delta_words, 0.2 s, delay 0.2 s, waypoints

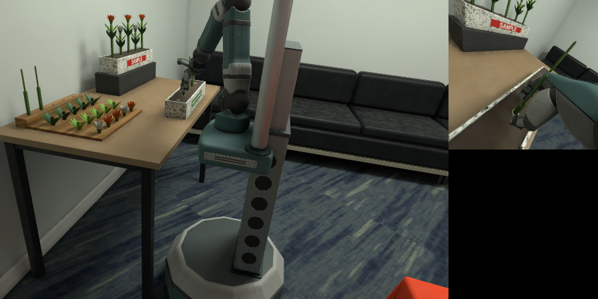R -160 411 1539, -26 97 0, -14 -3 99, 42, tips 15 17 124, 24 72 126, 7 76 125. Base. Camera 1281, 5 43 90, 99 -11 0

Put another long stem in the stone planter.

R right 21 up 28 away 3 tipaway 0 open 4t500499499i499505500m500502500
